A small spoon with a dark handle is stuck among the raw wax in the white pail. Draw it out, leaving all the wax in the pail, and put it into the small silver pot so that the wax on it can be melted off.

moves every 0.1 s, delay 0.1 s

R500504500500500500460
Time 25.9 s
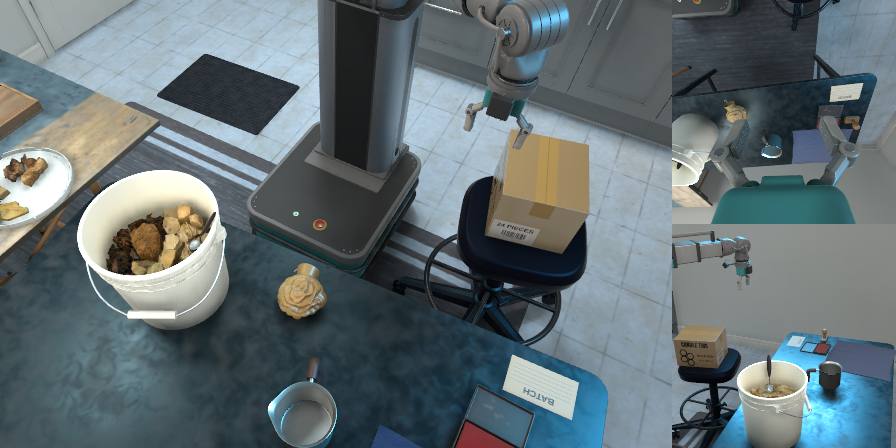C554 R563640393500600500587500450070e553592417

R494504500500499501500
R484504500499498502500
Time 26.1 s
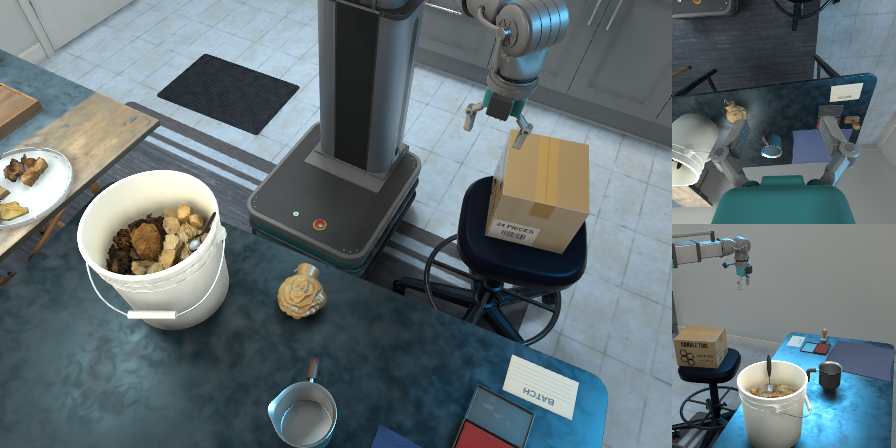C554 R562640393499600500587500450066e553592417

R471504500499496504500
R460503500498495506500
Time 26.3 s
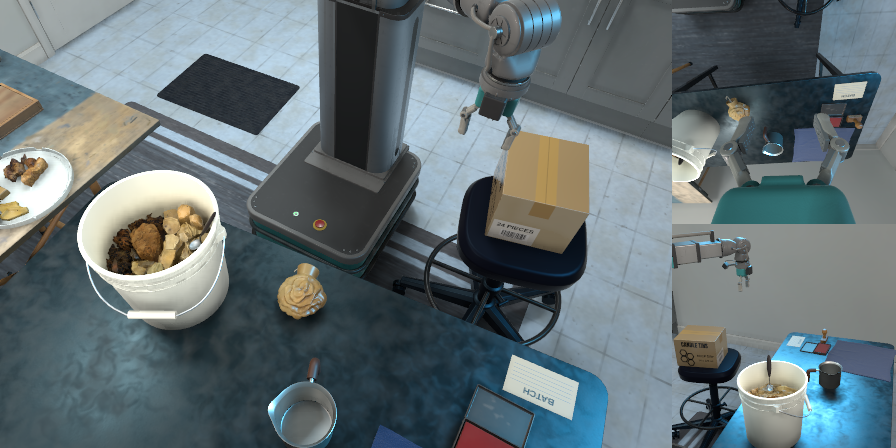C554 R556640393497600499588502453052e549592417

R453503499498494507500
R449502500498493508500
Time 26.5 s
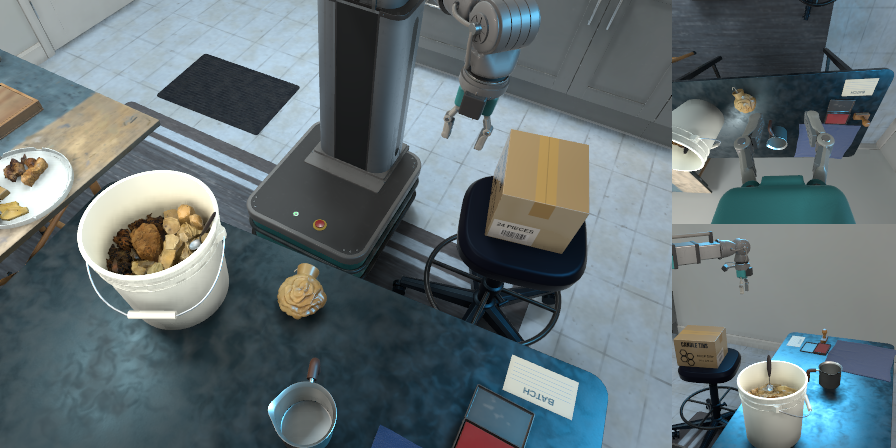C554 R546640393492600497590506457033e542592418

R448502500498493508500
R448502499498493508500
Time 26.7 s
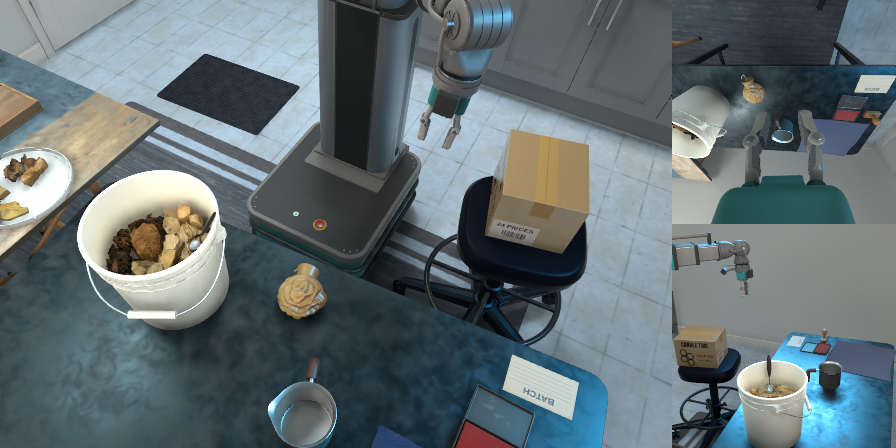C554 R535640393486599495592511461030e535592420

R448501499498493508500
R449501499497493508500
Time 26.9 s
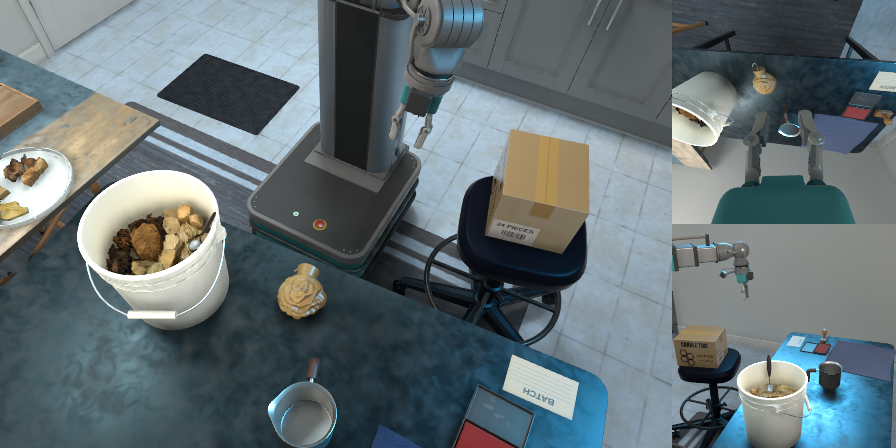C554 R523639393481598493593515466030e527592421

R448500499497493508500
R448500500498493509500
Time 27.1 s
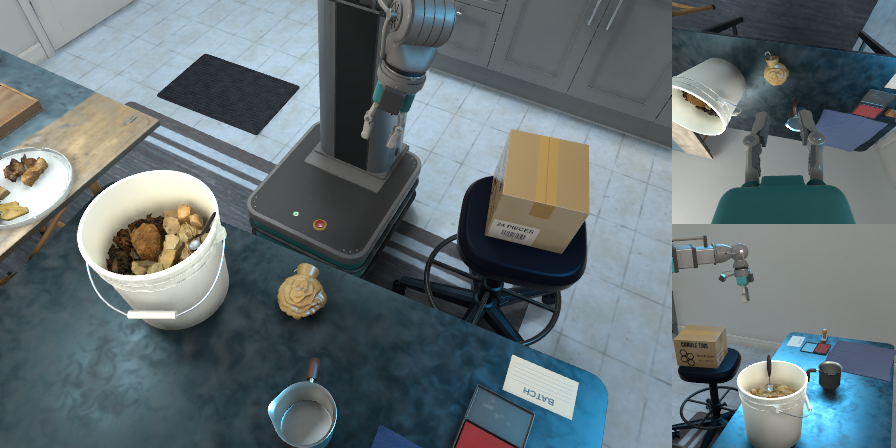C554 R512638393476597489594520471030e519592423

R448499500498493509500
R448499499498493508500
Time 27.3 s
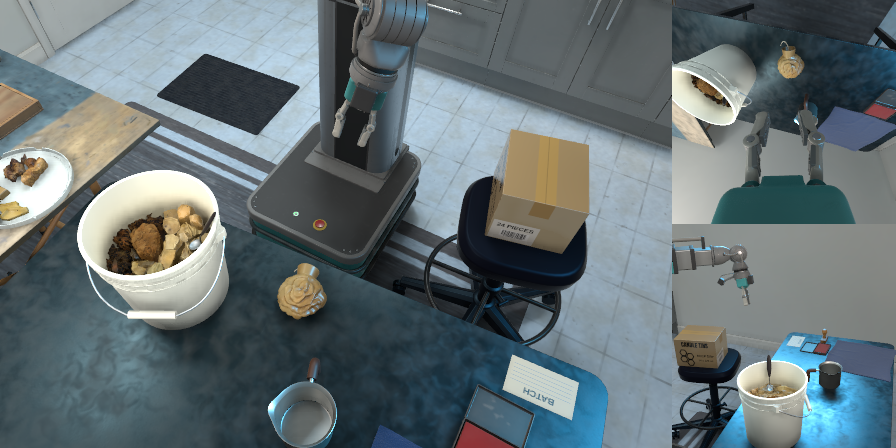C554 R500638393471595487593526476030e512592424

R448499499497493508500
R448498499497493508500
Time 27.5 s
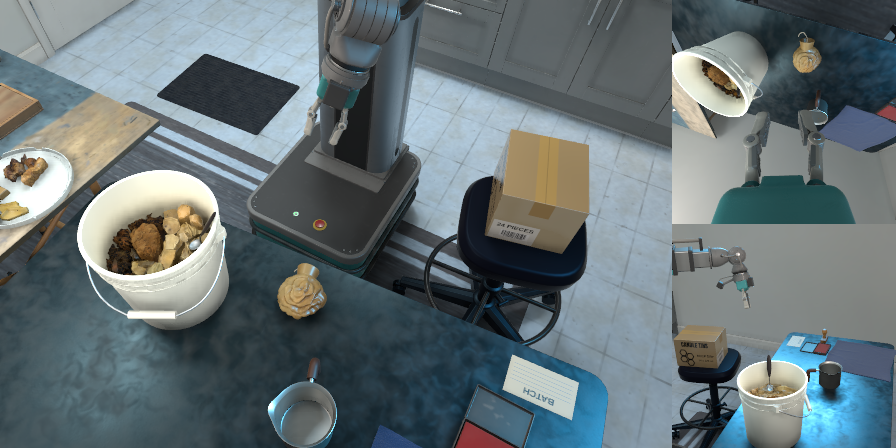C554 R489637393466593483593530480030e504592426

R449498499498493508500
R449498499498493508500
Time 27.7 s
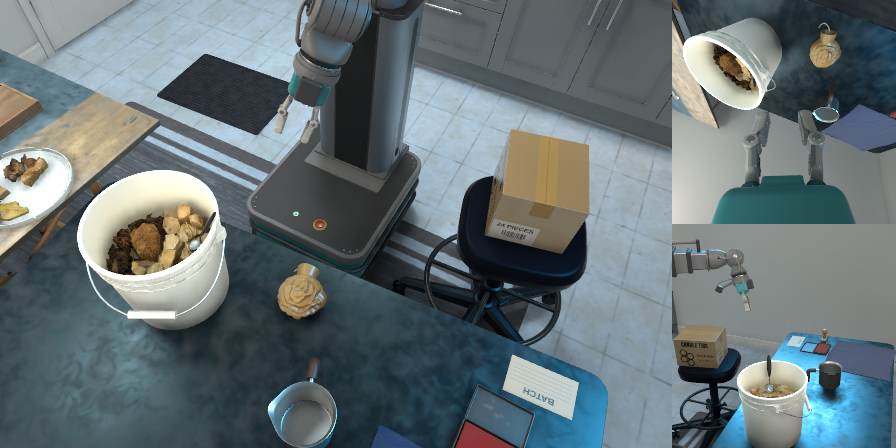C554 R478635393462590480592535484030e497592427

R450497499497494508500
R452497499497494508500
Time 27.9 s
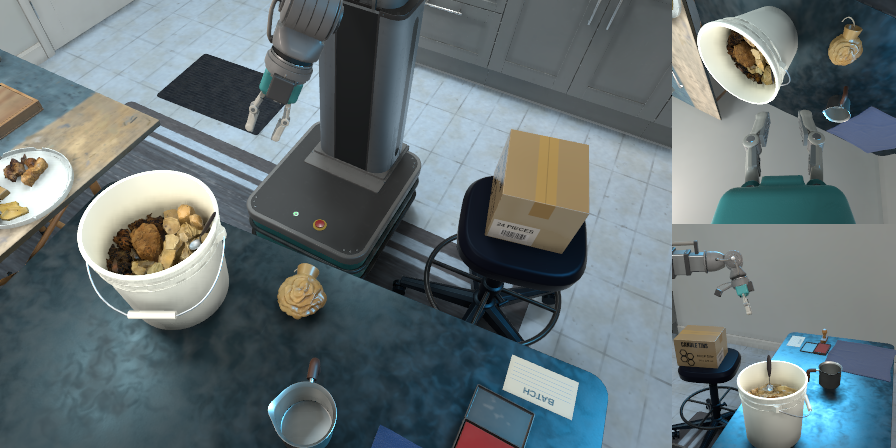C554 R467634392458588476591540488030e489592429

R458498499498494507500
R466499499499495506500
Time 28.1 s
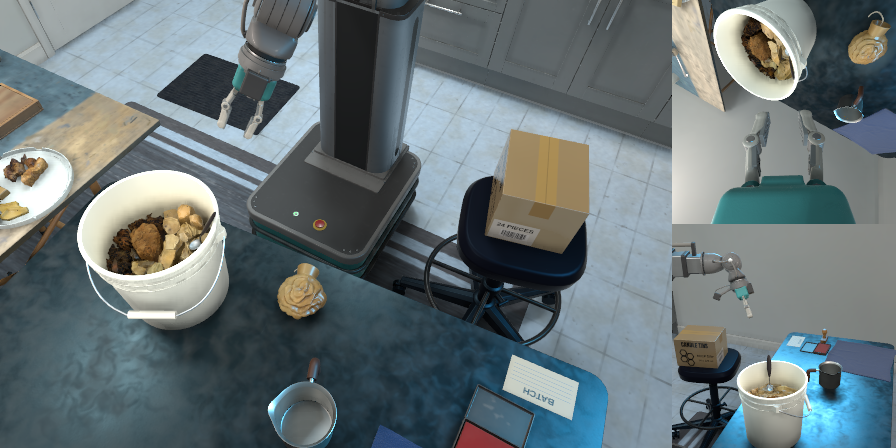C554 R457633392455585473589545492030e483592430

R476500499499497504500
R485501499499498503500
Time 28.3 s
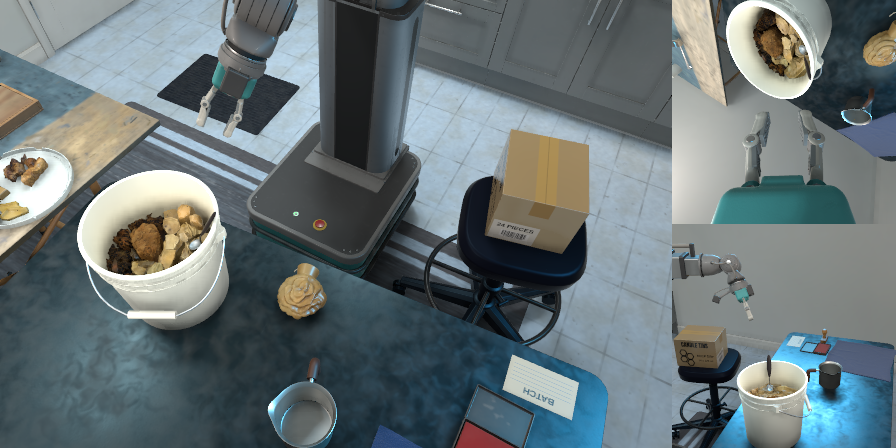C554 R451632392453584472588547494030e479592431

R492502500
R497503500
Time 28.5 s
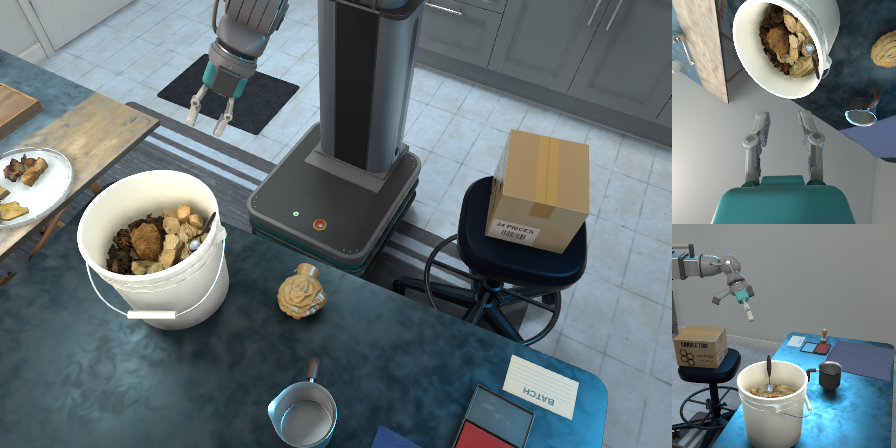C554 R449632392452583471587548495030e478592431

hold
hold
hold
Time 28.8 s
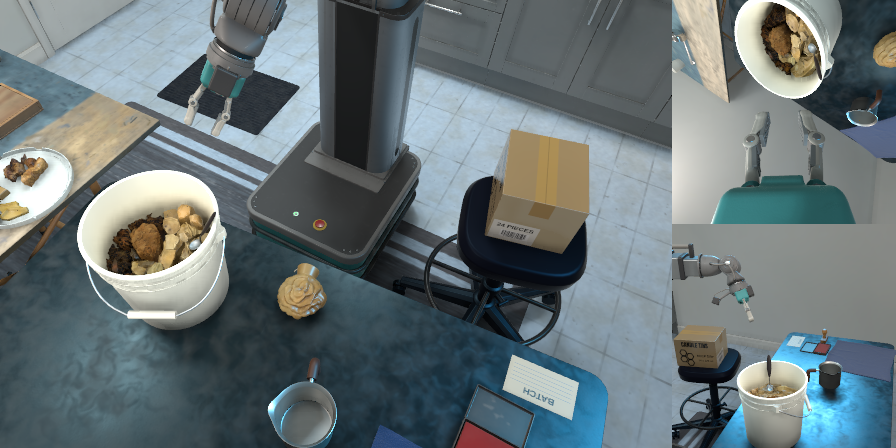C554 R449632392452583471587549494030e478592431

hold
R500505500
R500510500e500507500
R500517500e500513501
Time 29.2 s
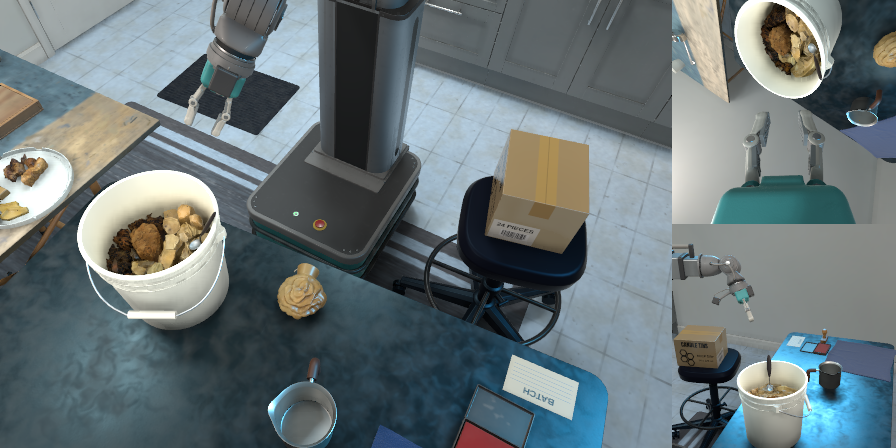C554 R449632392452583471587548494030e478593431

R500524500e500519500
R500528500e499522500
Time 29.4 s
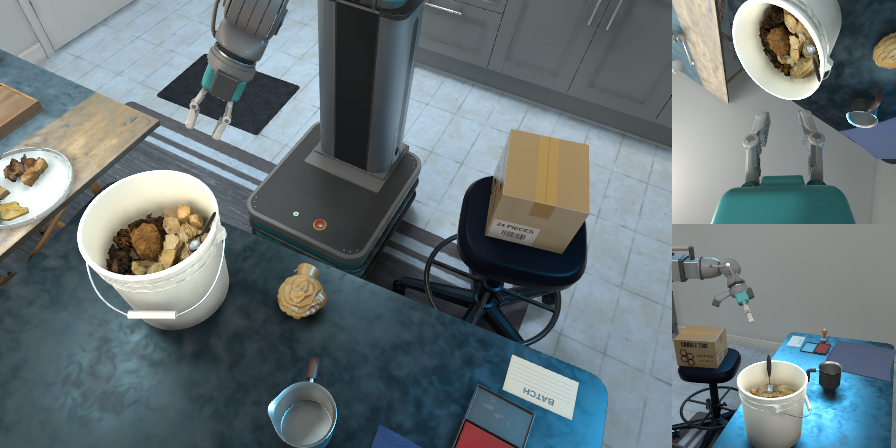C554 R449636392452583471587548494030e478597431

R500533500e498522499
R500532500e498522499
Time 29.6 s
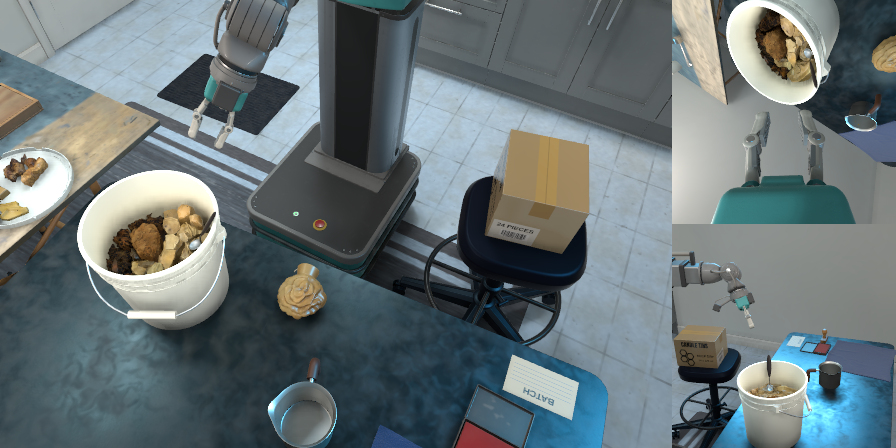C554 R449641392453583471588548495030e477603430

R500530500e500522500
R500530500e500522500
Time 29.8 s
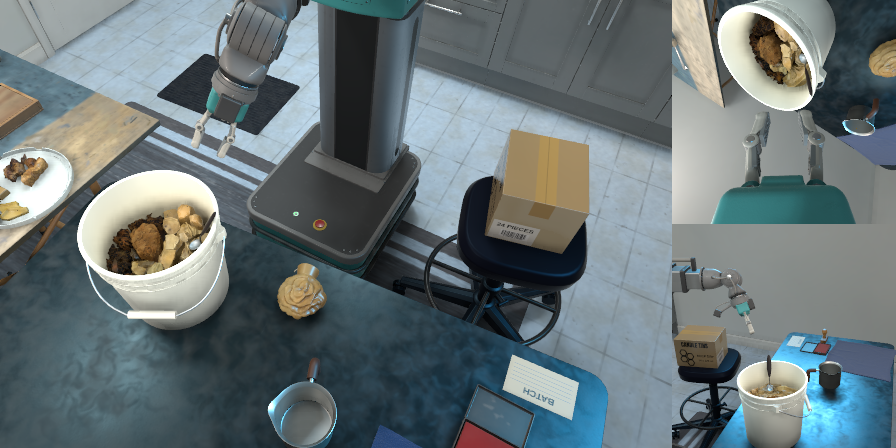C554 R449646392453584472588547495030e477608430

R500529500e500522500
R500530500e500522500
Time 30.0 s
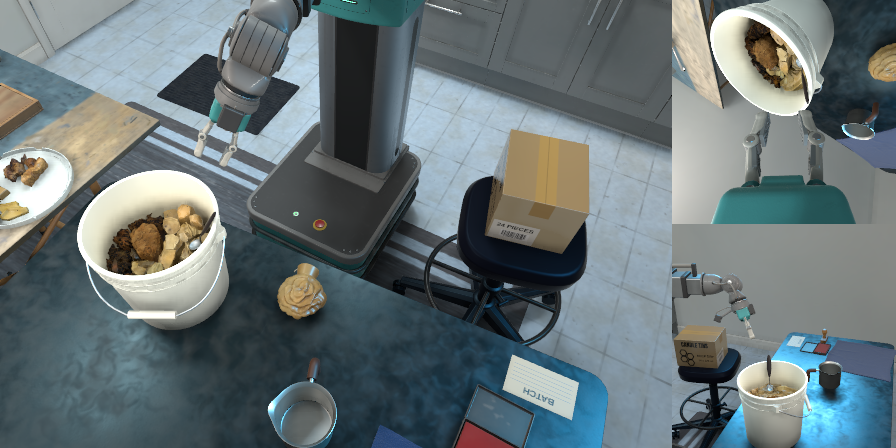C554 R449651392453584472588547495030e477613430

R501530500e500522500
R500530500e500522500
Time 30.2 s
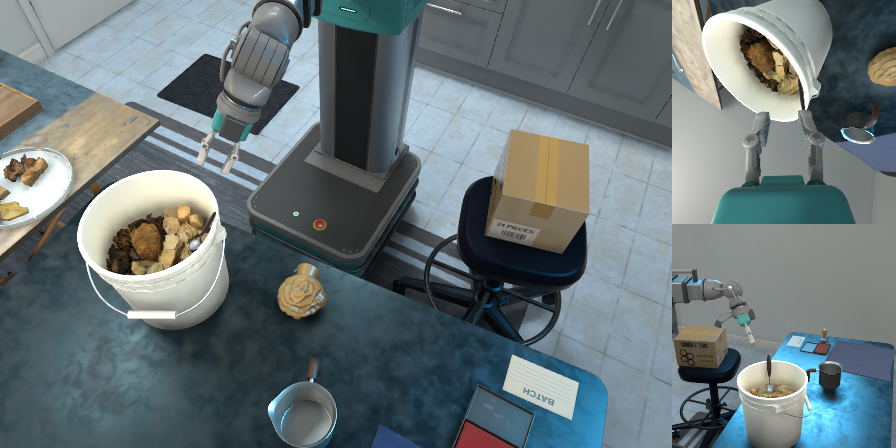C554 R449656392453584472588547495030e477618430

R500530500e500522500
R500530500e500522500
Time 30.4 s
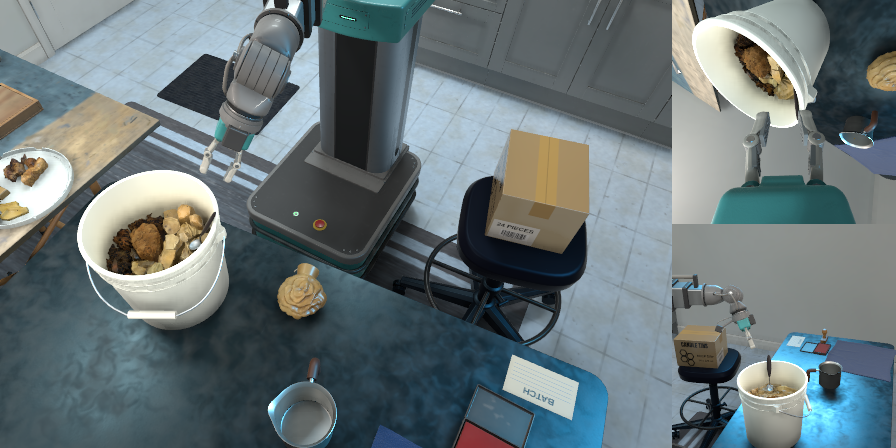C554 R449661392453584472588547495030e477623430

R500527500e501522501
R500522500e502521502
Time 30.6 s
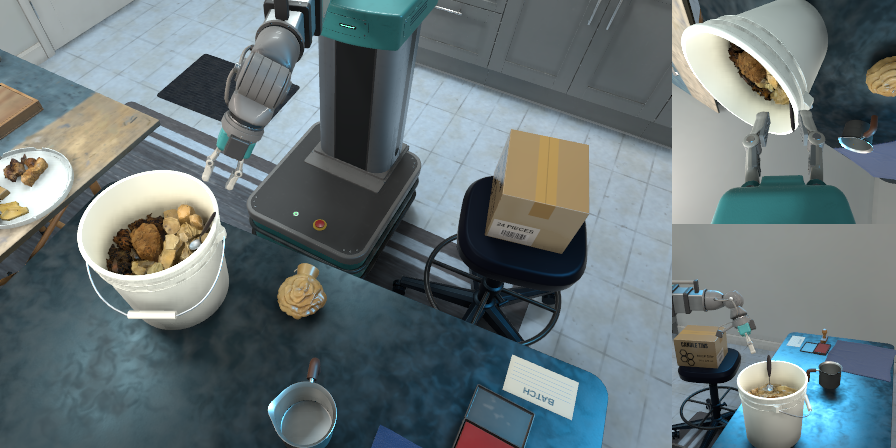C554 R449666392453584471588547495030e477628430

R500515500e502512502
hold
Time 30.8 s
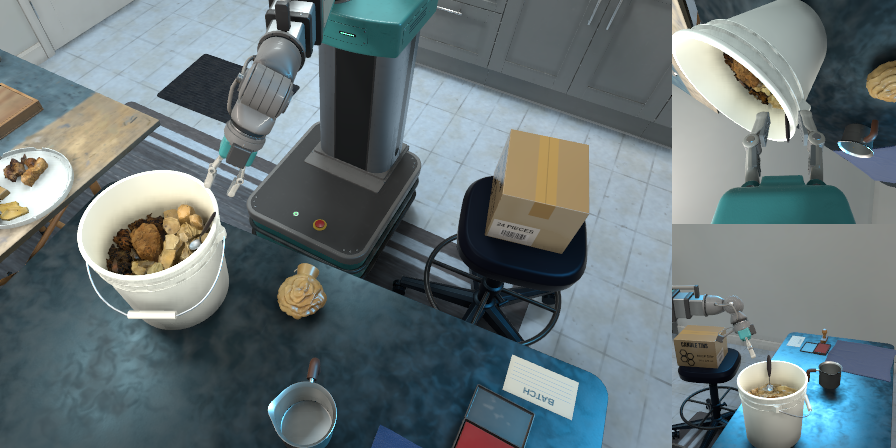C554 R449670392452583471587549494030e478631431

hold
hold
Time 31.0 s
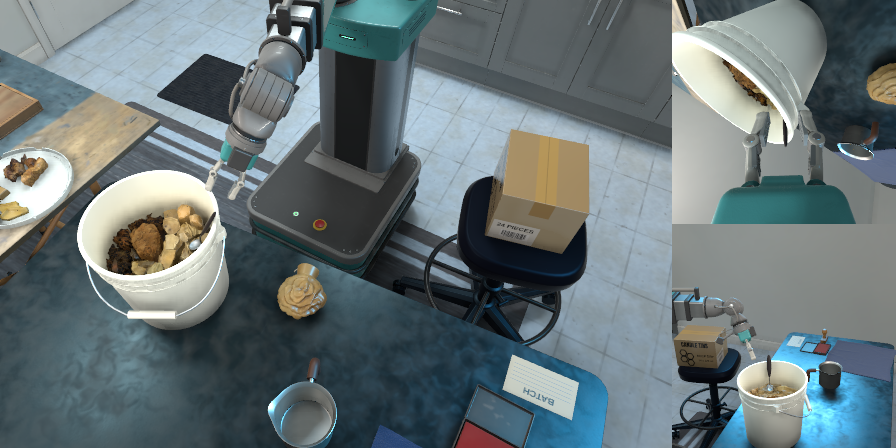C554 R449670392452583471587549494030e478631431

hold
R500504494
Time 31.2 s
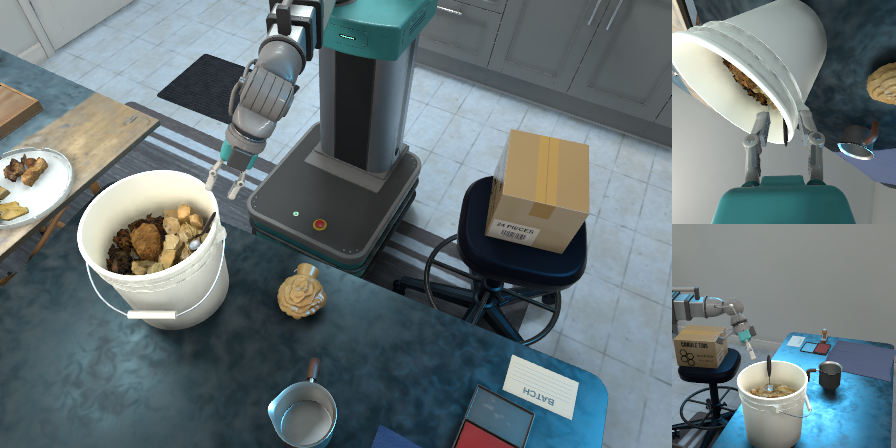C554 R449670392452583471587548494030e478631431

R499504486
R498504478
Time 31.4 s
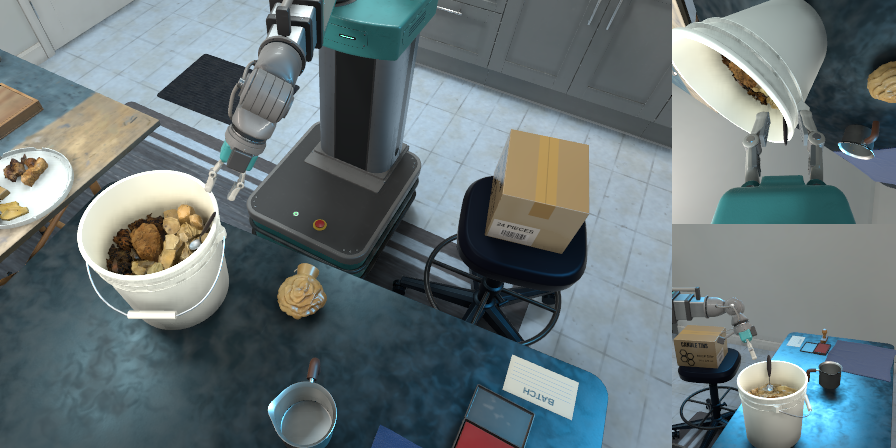C554 R449670389452583471587548494030e477631428

R498504474501501500500
R498504476
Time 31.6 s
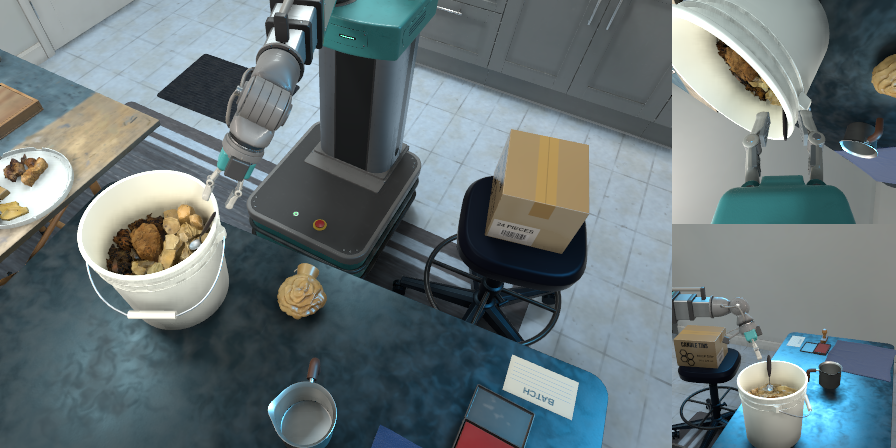C554 R449670384452583472587548494030e477631422

R499504481
R499504489
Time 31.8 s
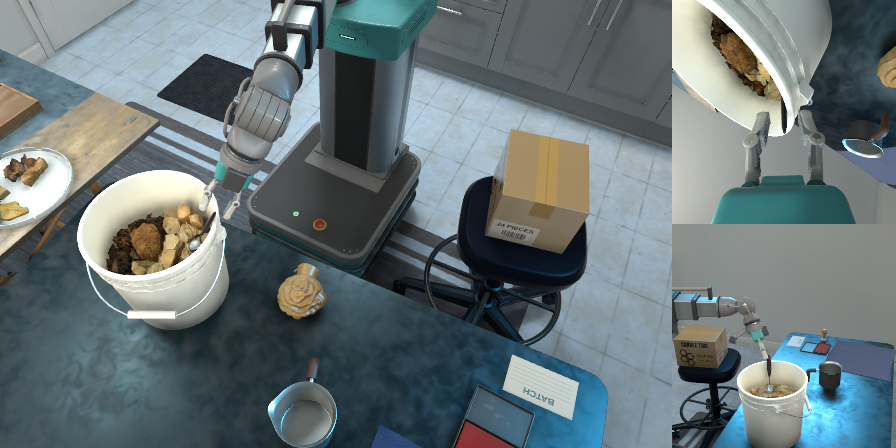C554 R448670379452583472587548494030e477631417

R500504494
hold
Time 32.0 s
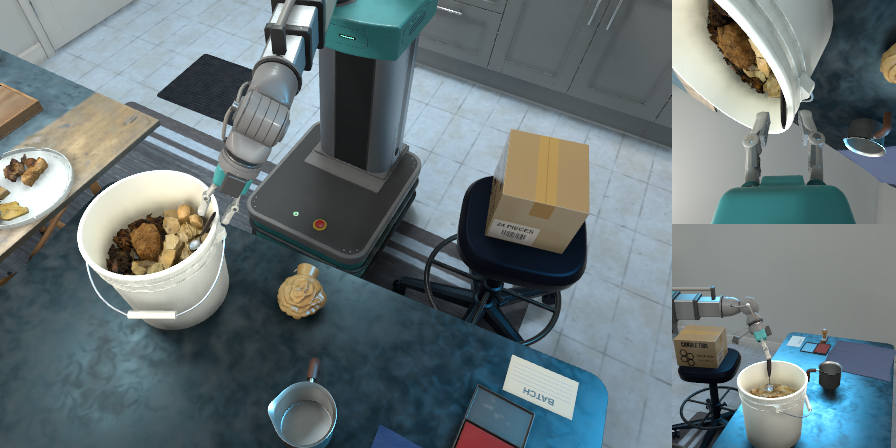C554 R448670378452583472587548494030e476631416

R500504499
hold
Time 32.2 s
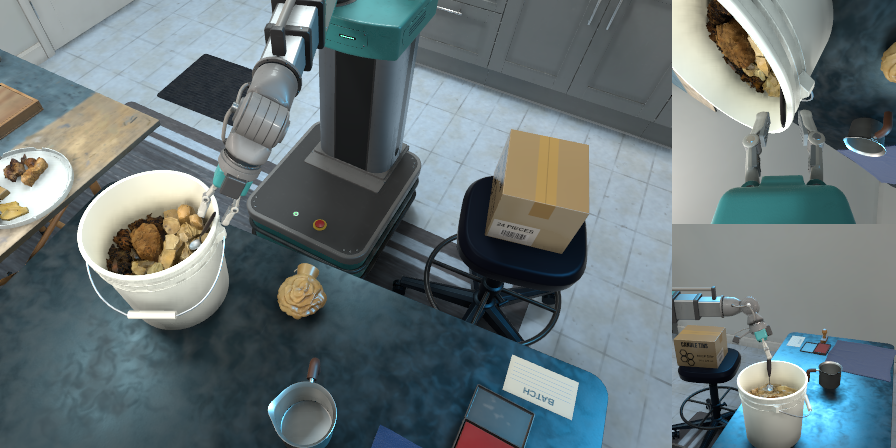C554 R448670377452583472587548494030e476631416

hold
R500504501500500500470
hold
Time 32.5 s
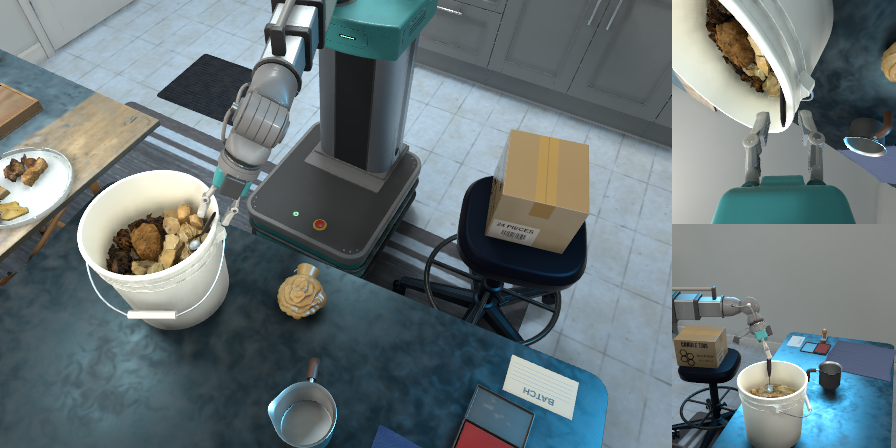C554 R448670377452583472587548494030e476631416

hold
hold
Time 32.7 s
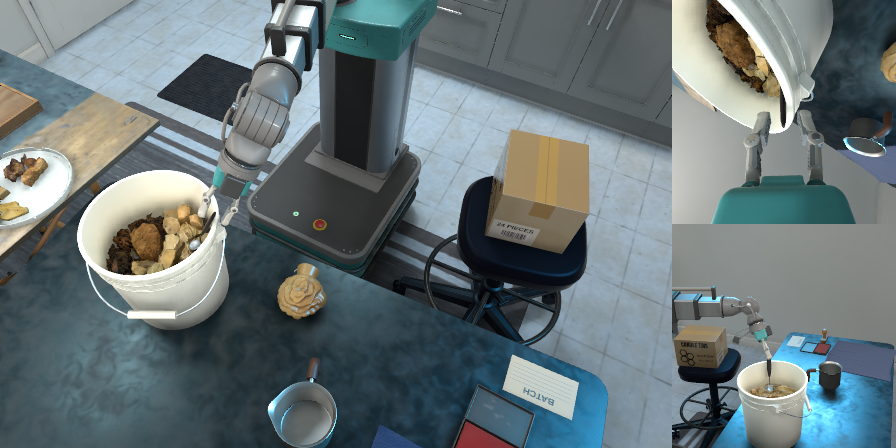C554 R448670377452583472587548494023e476631416

hold
hold
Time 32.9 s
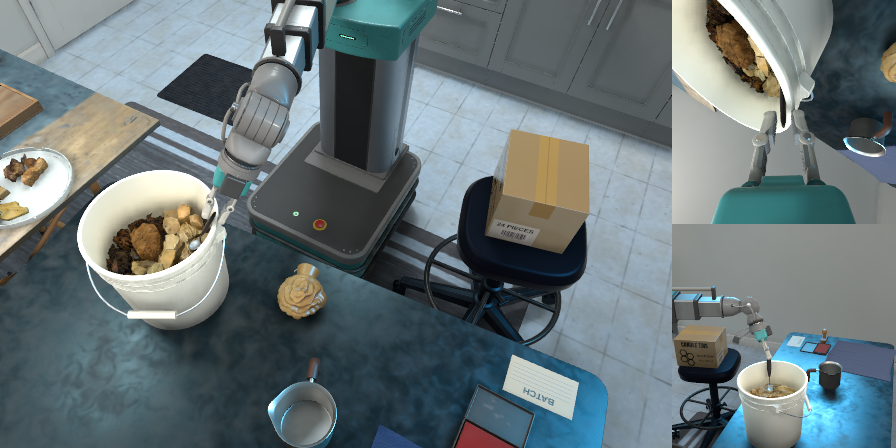C554 R448670377452583472587548494007e476631416

hold
hold
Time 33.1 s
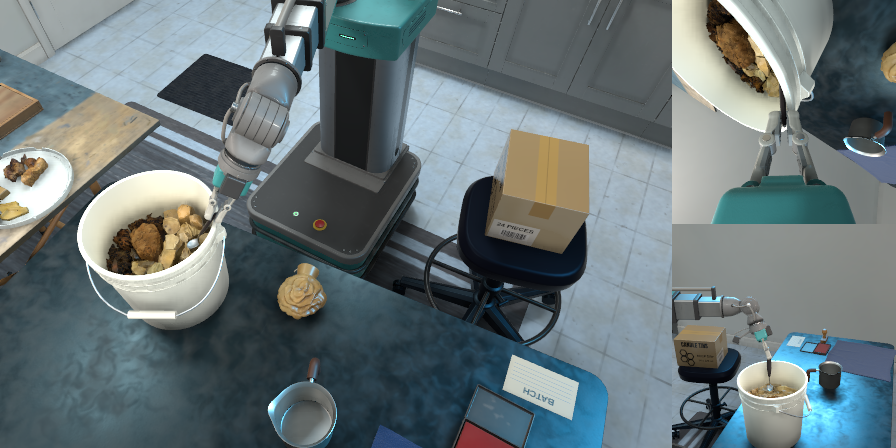C554 R448670377452583472587548494004e476631416

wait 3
R500503500
R500500500e500496500
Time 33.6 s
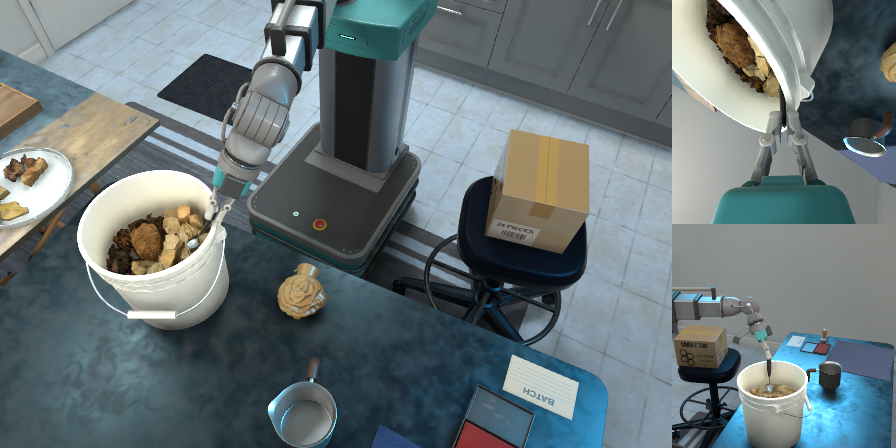C554 R448670377452583472587548494004e476631416

R500493500e500489499
R500485500e500482500
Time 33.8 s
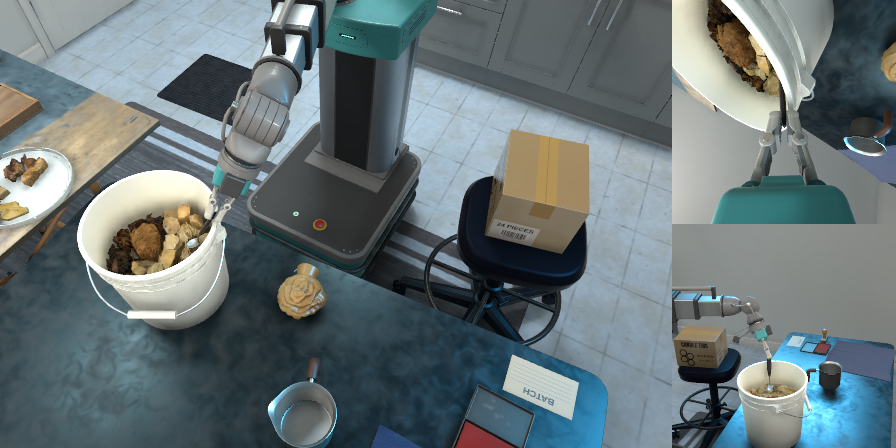C554 R448668377452583472587548494004e476629416

R500479500e501478500
R500475500e502478501
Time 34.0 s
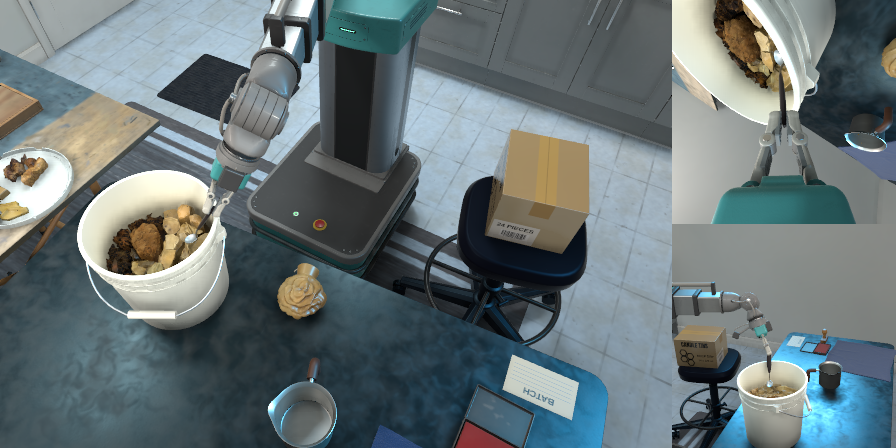C554 R448663377452583472587549494004e477624416

R500476500e502478501
R500477500e501478501
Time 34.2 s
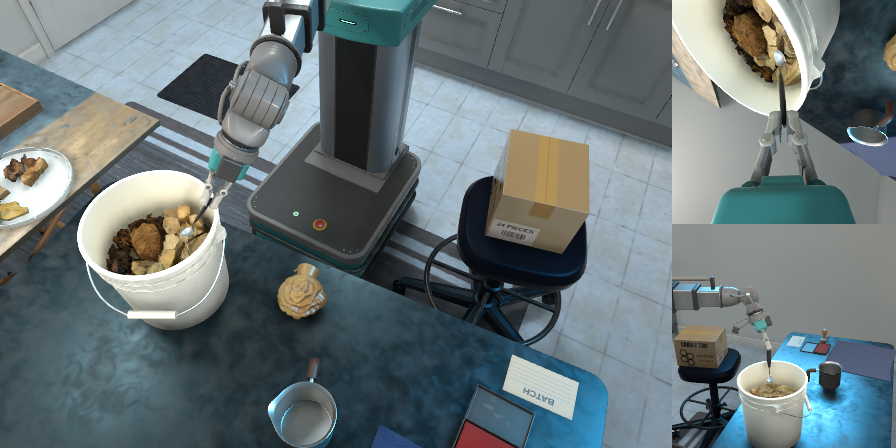C554 R448658377451582472587549494004e477619416

R499477500e500478500
R500477500e501478500
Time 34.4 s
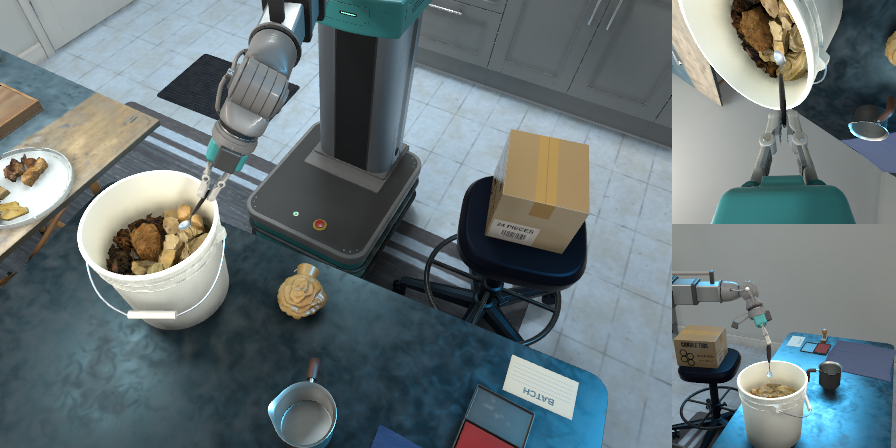C554 R448653377451582471587550494004e477614416

R500478500e501478500
R500478500e500478500
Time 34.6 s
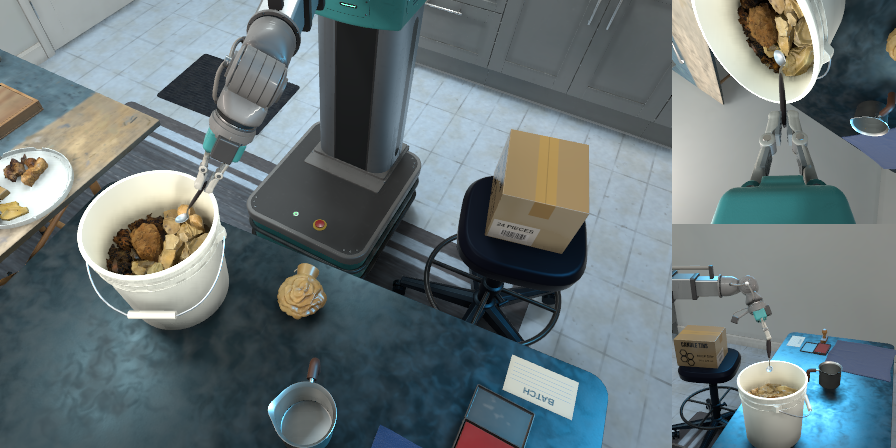C554 R448648377451582471587550494004e477609416

R500481500e499478499
R500487500e498482499
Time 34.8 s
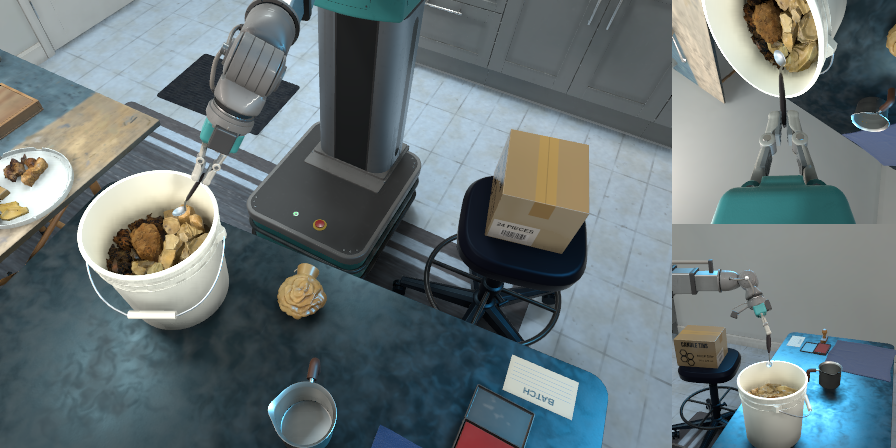C554 R448643377451583472587549494004e477604416

hold
hold
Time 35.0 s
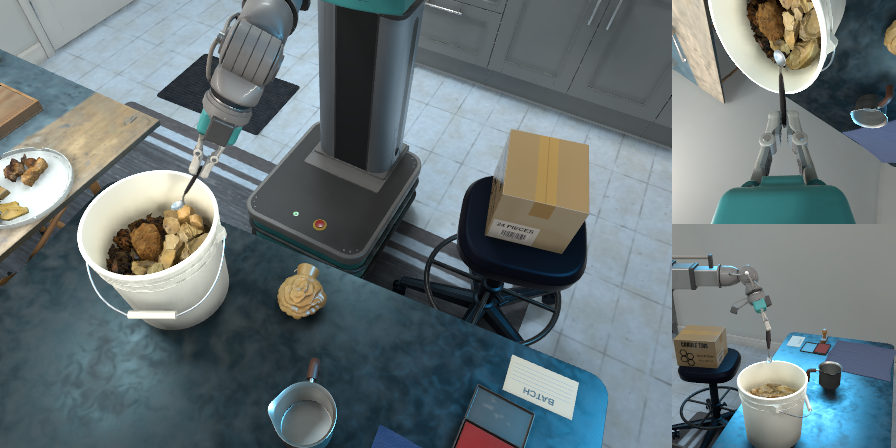C554 R448641377452583472587548494004e476601415

hold
hold
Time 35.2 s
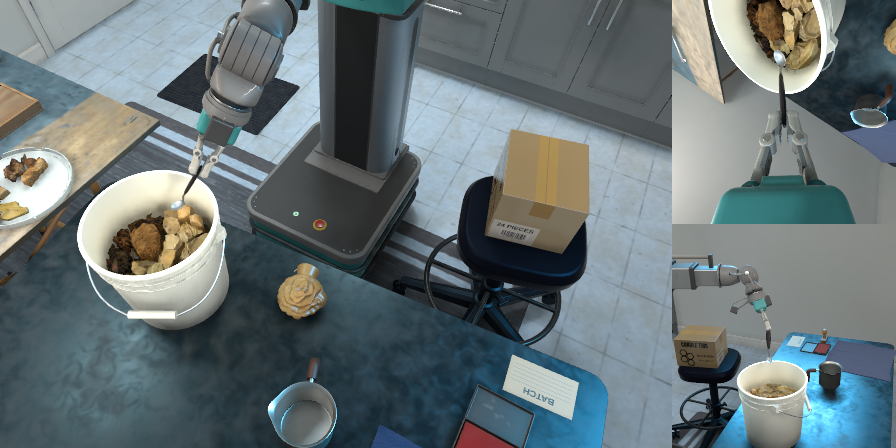C554 R448641377452583472587548494004e476601415

hold
R506504492500498500500
R514504483500495499500
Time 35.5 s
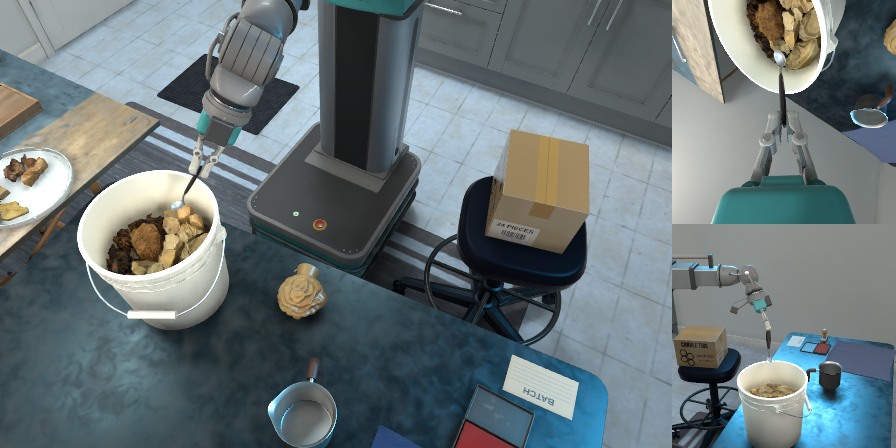C554 R449641376453583472587548495004e477602415

R522505473501492498500
R527506465501490498500
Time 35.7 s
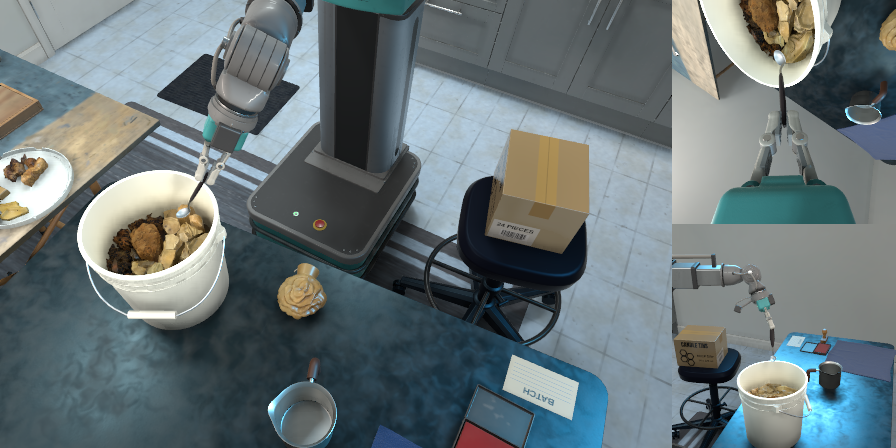C554 R454641371455584470588547500004e480601410

R530506460500489498500
R532506459500488497500
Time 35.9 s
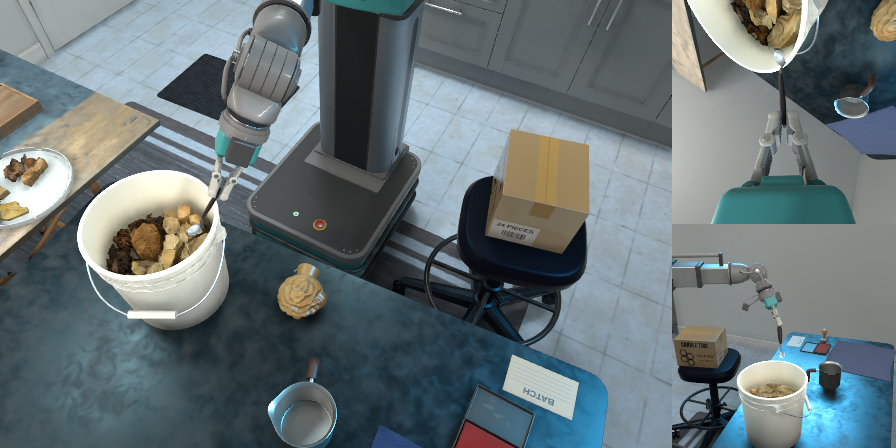C554 R460642362459585466588546508004e484602403

R532506460501487497500
R533505459501487497500
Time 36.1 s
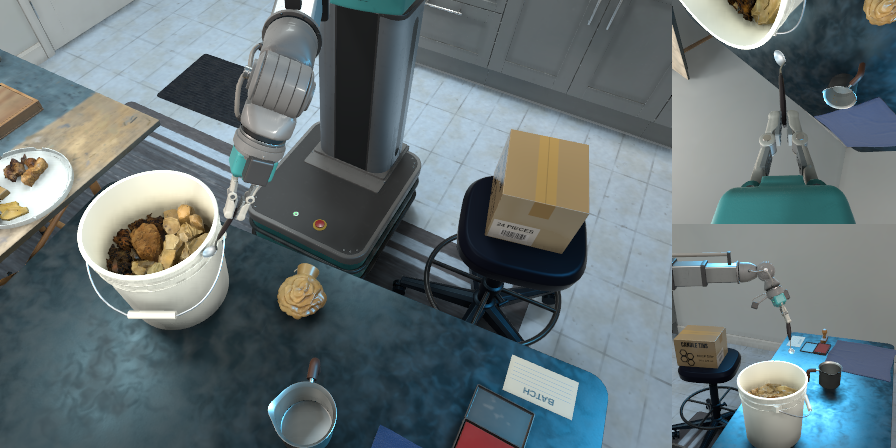C554 R467643353464586463588544517004e487602396

R533505458500488497500
R533505459500488497500
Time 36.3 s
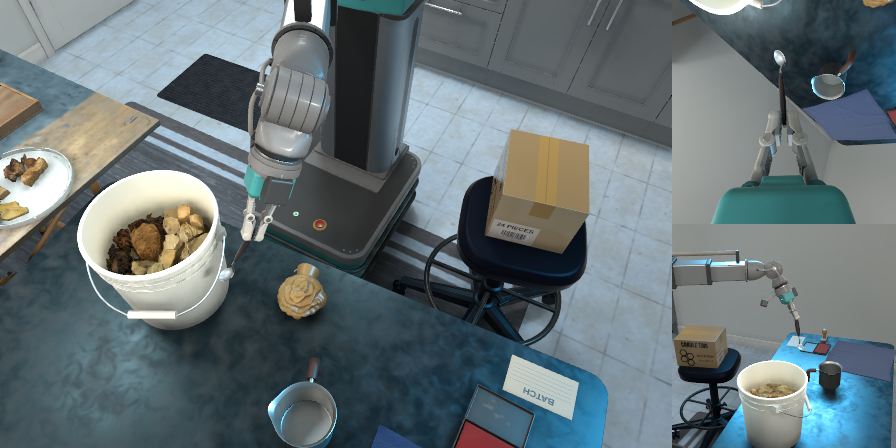C554 R475643344470587461587542525004e491601388

R532506459500488497500
R532506459500488498500
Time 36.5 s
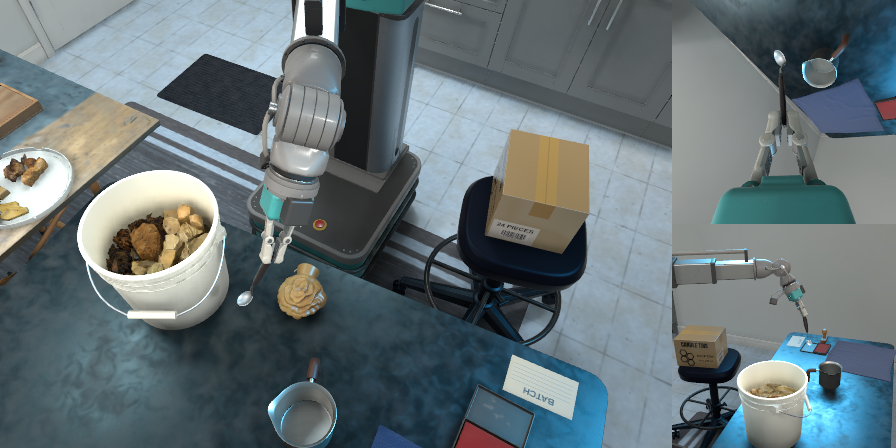C554 R482643335475587458586540533004e495601380

R531505460501488498500
R529505463501489497500
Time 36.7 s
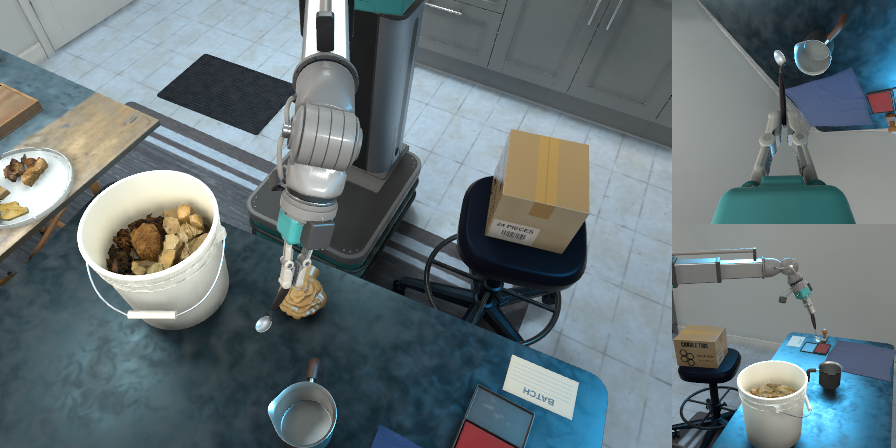C554 R489644326480588457583539541004e499602372

R525504469500491497500
R519504476500493498500
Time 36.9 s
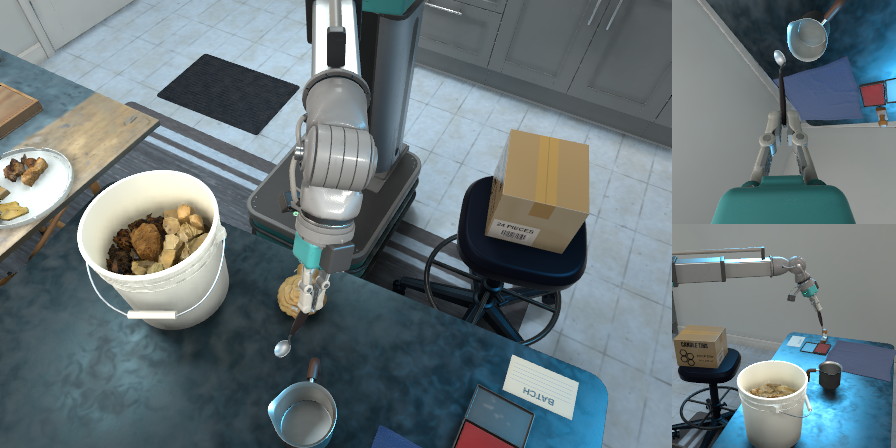C554 R495644318485589456580537547004e502602365

R513504485500495499500
R507504491500497500500
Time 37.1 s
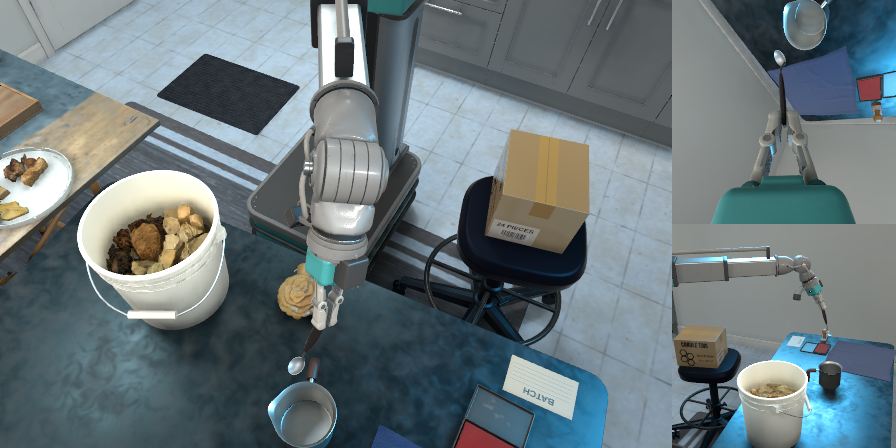C554 R498644314487589456579536550004e504602361

R503503496
hold
